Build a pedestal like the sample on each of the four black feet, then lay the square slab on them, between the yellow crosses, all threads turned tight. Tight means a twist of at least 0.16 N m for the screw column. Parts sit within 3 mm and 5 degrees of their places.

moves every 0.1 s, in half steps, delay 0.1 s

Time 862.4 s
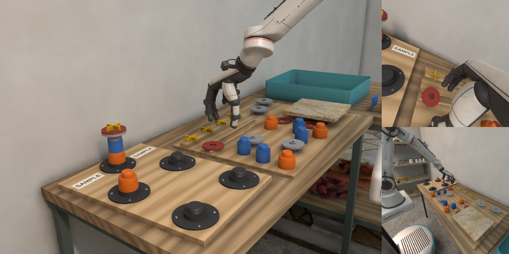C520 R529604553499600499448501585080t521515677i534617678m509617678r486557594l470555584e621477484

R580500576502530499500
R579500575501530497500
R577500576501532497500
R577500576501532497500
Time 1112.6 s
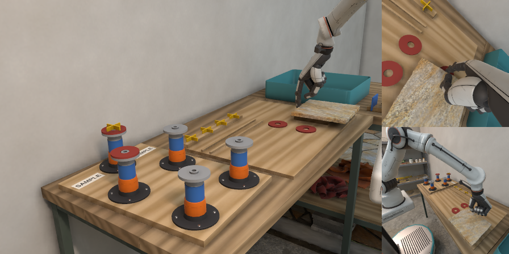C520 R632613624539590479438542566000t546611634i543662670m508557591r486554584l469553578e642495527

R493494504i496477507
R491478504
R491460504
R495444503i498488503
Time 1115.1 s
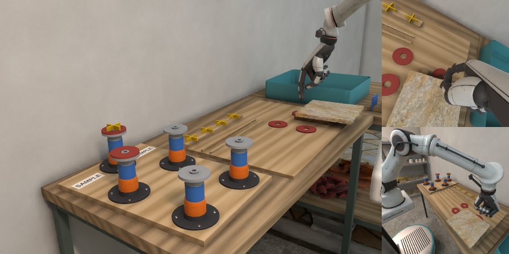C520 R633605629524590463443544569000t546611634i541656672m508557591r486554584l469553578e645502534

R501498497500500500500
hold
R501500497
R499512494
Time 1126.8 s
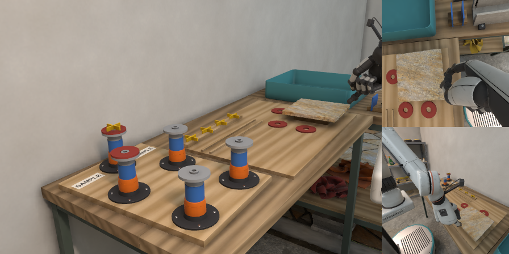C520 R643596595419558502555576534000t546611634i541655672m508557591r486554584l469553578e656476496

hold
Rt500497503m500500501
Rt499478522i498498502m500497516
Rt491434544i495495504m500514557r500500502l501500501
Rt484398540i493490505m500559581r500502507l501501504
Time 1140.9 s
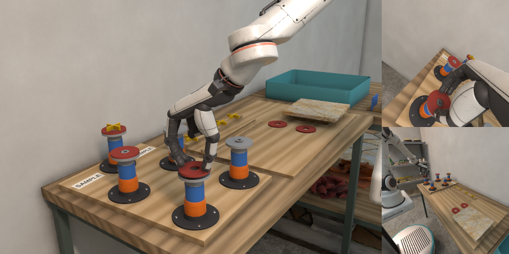C520 R499594449500600501418500558044t522533677i534595678m509602678r485560580l469560572e615478457

R502498504
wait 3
R502496504
R501496506
R501498506
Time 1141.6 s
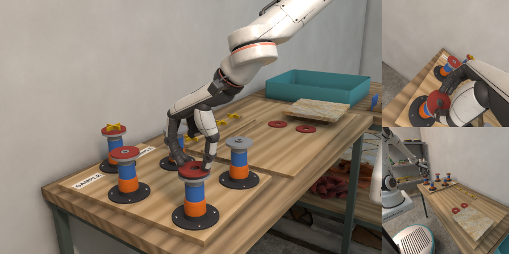C520 R499594449500600501418500558044t522533677i534595678m509602678r485560580l469560572e615478457

R502502504
R503504501
R503506501
R503506501
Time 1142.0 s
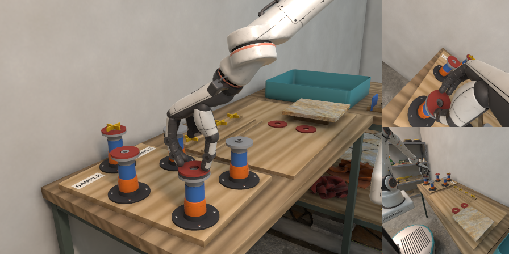C520 R499595450500600501418500558044t522533677i534595678m509602678r485560580l469560572e615478458

R501506502
R503498501
hold
hold
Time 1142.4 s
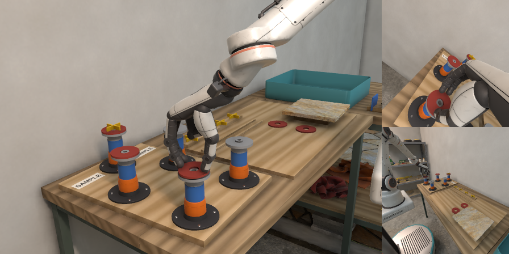C520 R499595450500600501418500558044t522533677i534595678m509602678r485560580l469560572e615478457

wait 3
Rt501520495i499492498m500491497r500501500l501499501
R501498502500502500500t500509497i499500499m500497498r500499502l501500503
R501496502t500496499i500510500m500504500r500498509l502496507
R503494501500498500500t500491500i500514500m500507500r501495509l501497510
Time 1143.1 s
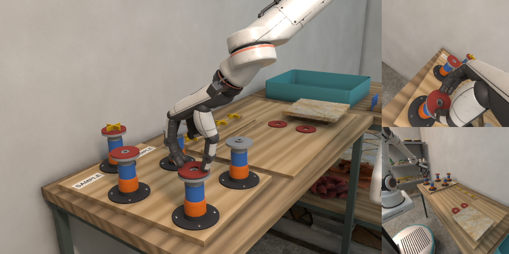C520 R499595450500600501419500558045t522534676i534597678m509604678r486559583l469558575e615478457

R503488501t499488500i500513500m500506500r500498510
R503482501t500492501i500506500r500500506l500499505
R503474501t500498500m500501500r500500503l500500502
R503468501r500500502
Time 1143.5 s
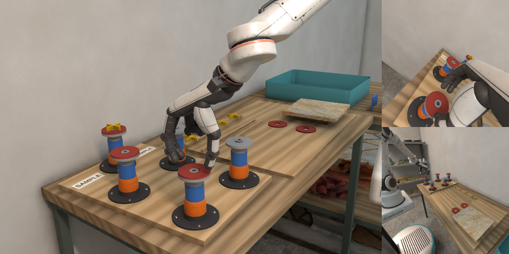C520 R499592450500600501418500558065t521523677i534609678m509610678r486557593l470555584e616477458

R503476501r500500501l501500501
hold
hold
hold
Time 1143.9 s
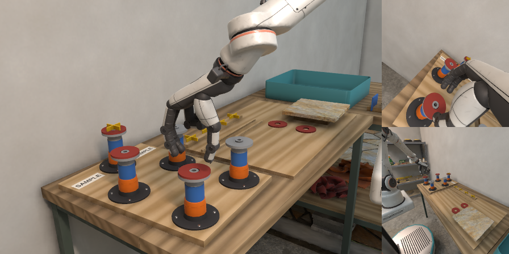C520 R499589450500600501418500557064t521524676i534609678m509609678r486557594l470555585e618477458

R508482516t500503500i500497500m500497500
R519466533498500501500i500498500m500498500r500500499l500500499
R533468557t500509499i499496499m500496499r500501497l500500497
R543482579t500501500i500499500m500499500r500501500l500500499
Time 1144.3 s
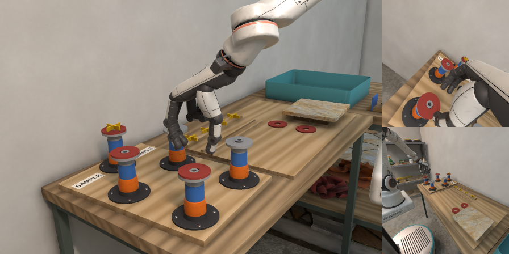C520 R502584457500600500418500557058t522527676i534607678m509607678r486557593l470555584e624474461

R548494592t500505500i500496500m500496500r500500499l500500499
R549500594t500497501i500501501m500501501r500500502l500500502
R551506593i500501500m500501500
R551508593
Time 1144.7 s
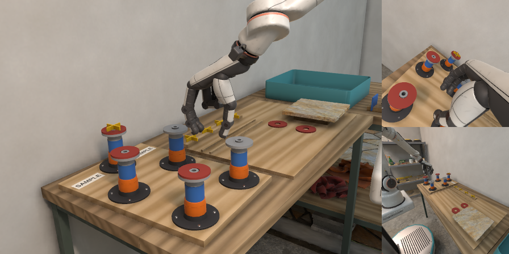C520 R513585477500600499418500557056t522528677i533606678m509606678r486557594l470555584e635472466

R551508595t500498500
R551508593
R551508595
R551508595
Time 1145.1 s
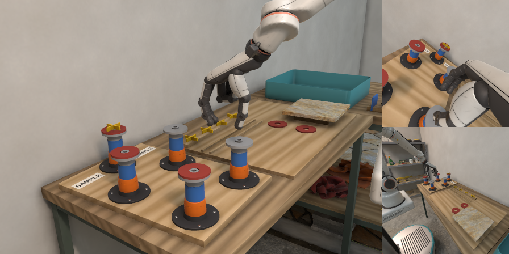C520 R524587497500600499418501557059t521526677i534606678m509607678r486557594l470555585e643471468

R551508595
R551508593
R551508595
R552508597
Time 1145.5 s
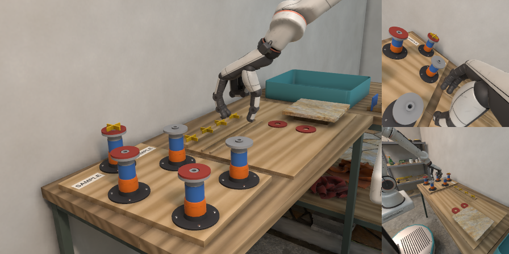C520 R535589518500600498418501557059t521526677i534606678m509607678r486557594l470555585e646471468

R552508597
R551508595504502498500
R552510597
R552510597
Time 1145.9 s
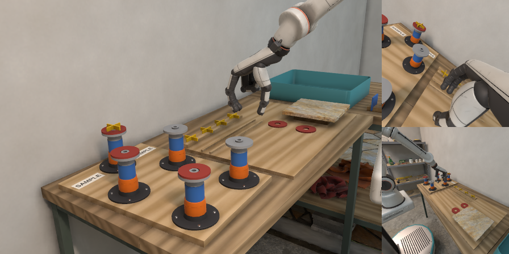C520 R546591538500600499418501558059t521526677i534606678m509607678r486557594l470555585e645471470

R552510597
R551510595
R551510593
R551510595
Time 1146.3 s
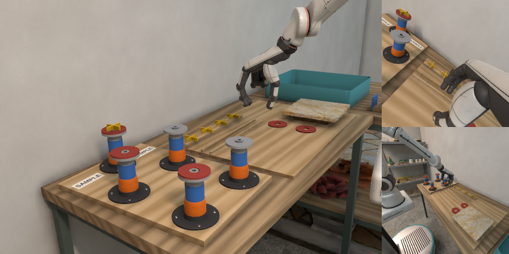C520 R557593559500600499418501558059t521526677i534606678m509607678r486557594l470555585e641472478

R551510595
R553510594
R552510592
R550510591
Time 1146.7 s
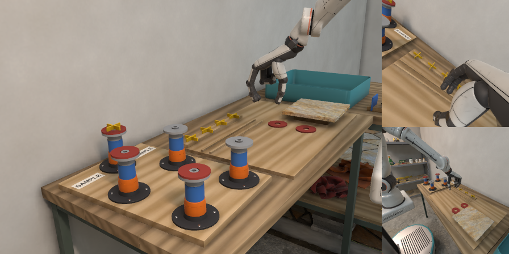C520 R569596580500600498418501557059t521526677i534606678m509607678r486557594l470555585e638474489

R550514591
R548522588
R546538584
R542554575
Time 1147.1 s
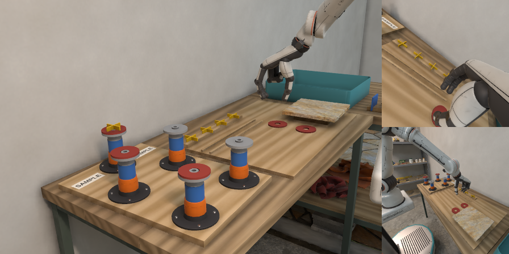C520 R579601600500600498418501557059t521526677i534607678m509607678r486557594l470555585e636480504

R532570556
R520576537
R512566519
R505550506
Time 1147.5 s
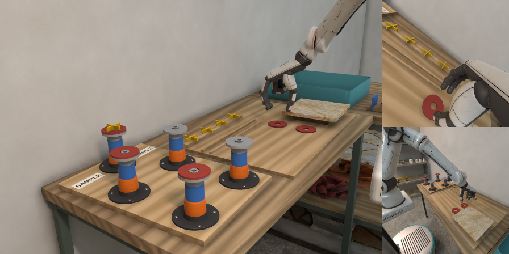C520 R585617609500600498418501557059t521526677i534607678m509607678r486557594l470555585e635488518

R499526498
R498508496
hold
hold
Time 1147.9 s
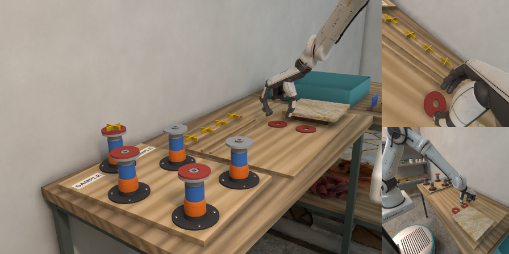C520 R585621610500600499418500558059t521526677i534607678m509607678r486557594l470555585e635489519

hold
hold
R500498496
R499498494
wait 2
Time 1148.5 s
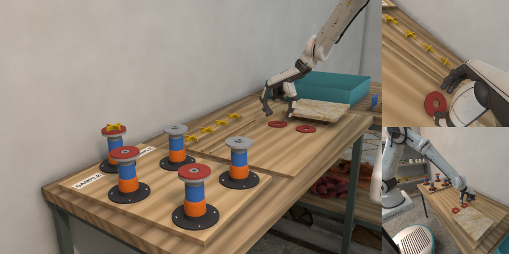C520 R584621609500600499418500558059t521526677i534607678m509607678r486557594l470555585e635489519

hold
R500500500
R498504501
R498508501502500499500
R498508501
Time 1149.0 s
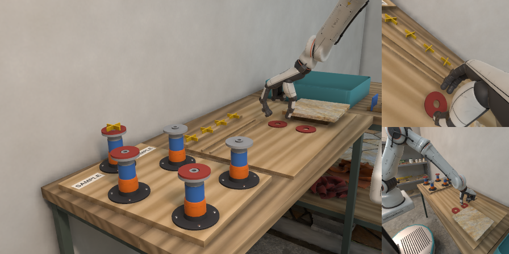C520 R584622610500600500418500558059t521526677i534607678m509607678r486557594l470555585e634490520

R496508502
R496508502
R498508501
R500508500
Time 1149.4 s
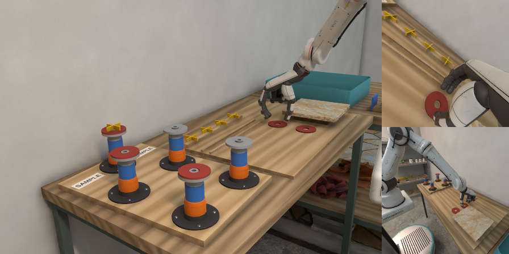C520 R583624610500600500418500558059t521526677i534607678m509607678r486557594l470555585e634491521

R501508497
R501508497
R501508497
R502506499
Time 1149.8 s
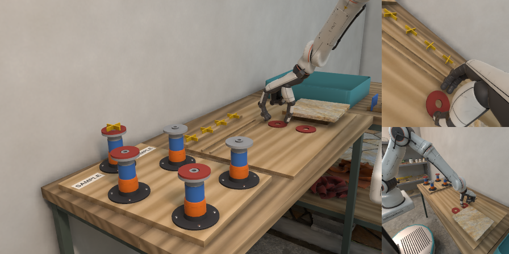C520 R583627610500600500418500558059t521526677i534607678m509607678r486557594l470555585e633492522

R502504499
R499502498
R499502498
R501502497
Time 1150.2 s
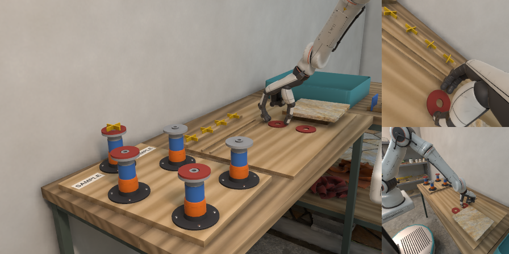C520 R583628610500600500418500558059t521526677i534607678m509607678r486557594l470555585e633492523

R501504497
R501504497
R501498497
hold
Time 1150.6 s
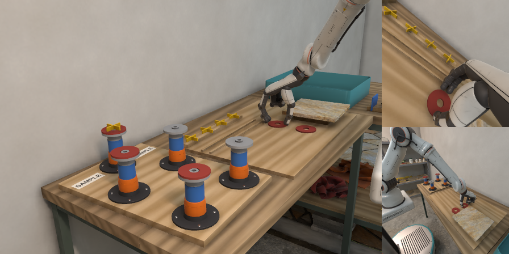C520 R583628610501600500418501558058t521527677i534607678m509607678r486557594l470555585e633492523

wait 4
Rt500503500i500497500m500497500
R502500499501500502500t500505500i500496500m500495500
Rt500505500i500496500
Rt500505500i500496500m500495500
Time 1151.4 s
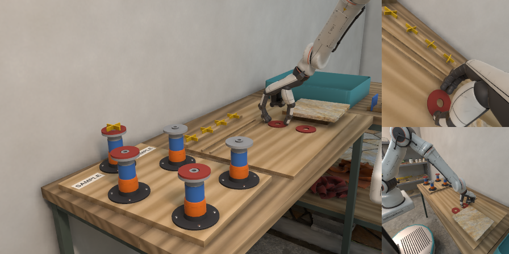C520 R583628610500600500418500558054t522528677i534603678m509603678r486557594l470555585e633492523

Rt500505500i500496500m500495500
Rt500505500i500496500m501500500
Rt500506500i500496501m500501500
Rt500506499i500496500
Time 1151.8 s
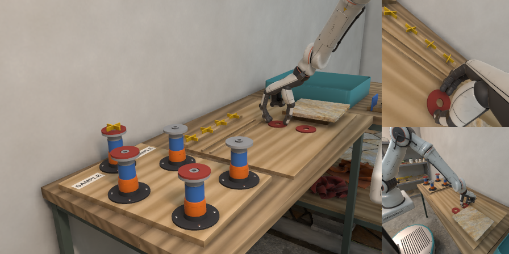C520 R583628610500600500418500558048t522531677i534599678m509602678r486557594l470555585e633492523

Rt500501500i500495500
R499502498i500493500
Rt500506499i500496499m500497499r500500499
Rt501515497i499494498m500494498r500500496l501501497
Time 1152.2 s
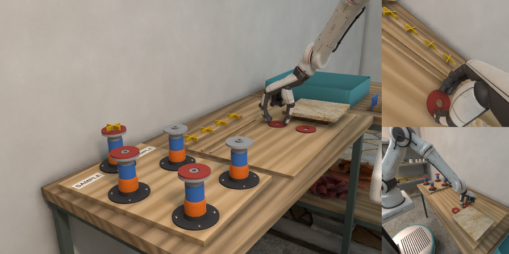C520 R583628611500600500418500558047t521530677i534596679m509602678r486557594l470555585e633492523

R501498497t501522495i499491497m500491497l501501496
R501478497t502524494i498489497m500491497r500500496
R498452496t502523495r500500496l501501496
R491428491500502500500r500500496
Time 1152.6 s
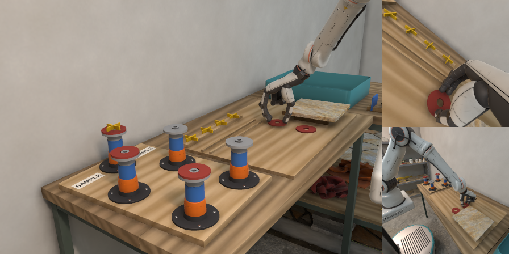C520 R583623610500600500418499558044t519533676i534596678m509602678r486557589l470557580e634490521

R480420478500504500500r500500496l501501497
R462422463500506500500r500501496l500501497
R444434450500508500500
R431450438500510500500r499501496l500500497
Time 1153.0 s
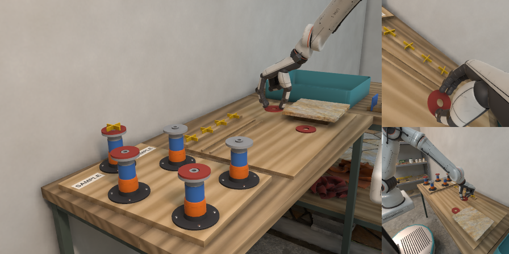C520 R575607603499600501421499562044t519534677i534596678m509602678r486558584l470558576e633482508

R427462433500510500500r499501496l500501497
R426472432498508501500
R423478431498508501500
R427480433498508501500r500502499l500501499
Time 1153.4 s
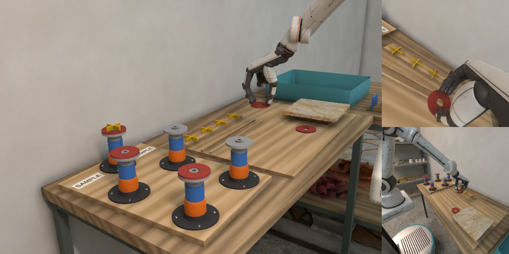C520 R559601589500600501426499567044t519534677i534596678m509602678r486559581l469559573e631478497

R430480439498508501500
R435482441498508501500
R435484441498508501500
R438484442498508501500
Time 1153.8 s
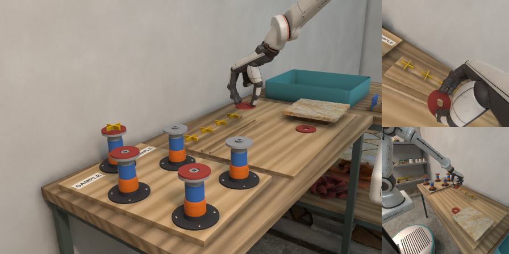C520 R544597576500600500430500572044t519534677i534596678m509602678r486560580l469560573e628476491

R436482442498508501500
R432482440498508501500
R428482435498508501500
R425480430501508502500
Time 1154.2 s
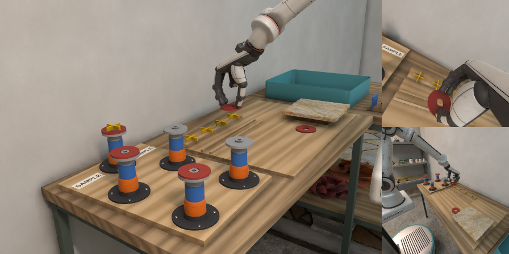C520 R529594563500600500435500576044t519534677i534596678m509602678r486560580l469560573e624476487

R423480429501510502500
R423480429498510501500
R426482432498510501500
R423482431498508501500
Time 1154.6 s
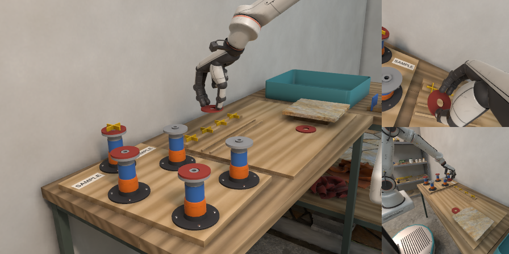C520 R511590548500600500441500581044t519534677i534596678m509602678r486560580l469560573e617478483

R423484429498508501500
R425486430500508500500
R427494433500508500500
R432506440498508501500
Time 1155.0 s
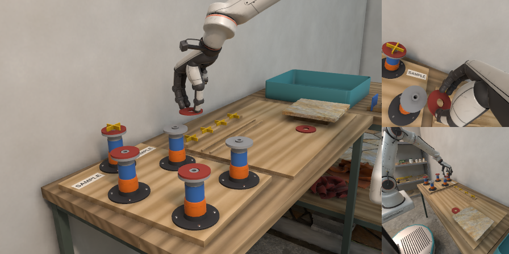C520 R494587533500600501447500585044t519534677i534596678m509602678r486560580l469560573e607482480

R451520455498506501500
R471530472
R489524487
hold
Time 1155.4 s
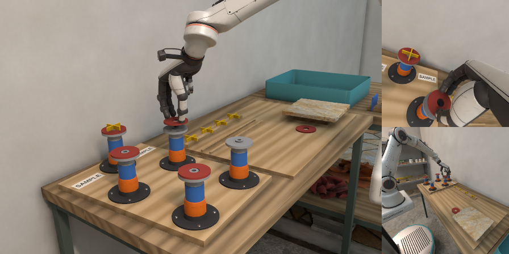C520 R486593526501600500449500586044t519534677i534596678m509602678r486560580l469560573e599487478

hold
hold
R501498502
hold
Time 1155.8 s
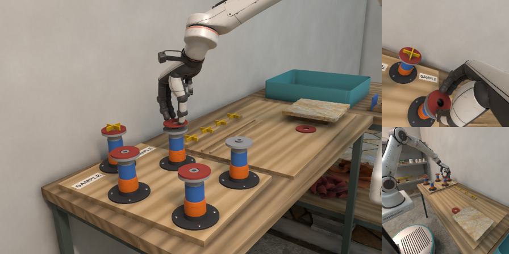C520 R486593526500600500449500586044t519534677i534596678m509602678r486560580l469560573e600486478

hold
R503504501
R500508500
R500508500
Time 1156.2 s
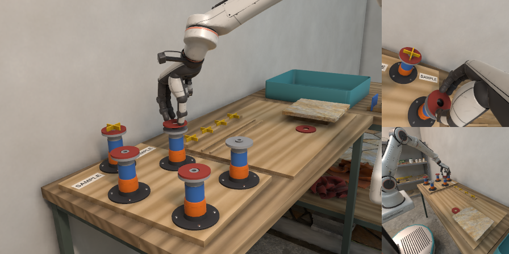C520 R486594526500600500449500586044t519534677i534596678m509602678r486560580l469560573e599487478

R501506502
R503506501
R504508500
R504506500
